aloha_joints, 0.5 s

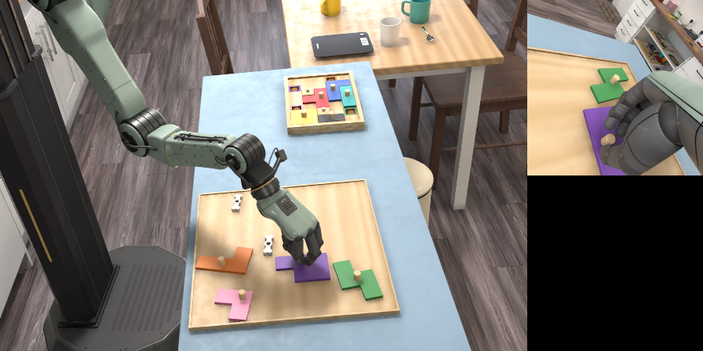R joints 34 27 81 -3 -71 4, 649 -368 844, 0 0 -100, 79 -62 0, 22, tips 19 36 148, 31 76 150, 8 77 149, -13 48 80. Torso joints 640. Base. Camera 747 -1364 1848, -13 78 -61, 99 9 -9
[0.589, 0.466, 1.410, -0.047, -1.233, 0.077, 0.19, 0.019, 0.036, 0.148, 0.031, 0.076, 0.150, 0.008, 0.077, 0.149, -0.013, 0.048, 0.080, 0.640, 0.000, 0.000, 0.000]

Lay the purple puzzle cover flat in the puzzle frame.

[0.588, 0.463, 1.390, -0.051, -1.214, 0.078, 0.18, 0.019, 0.036, 0.148, 0.031, 0.075, 0.150, 0.008, 0.076, 0.149, -0.013, 0.048, 0.080, 0.640, 0.000, 0.000, 0.000]
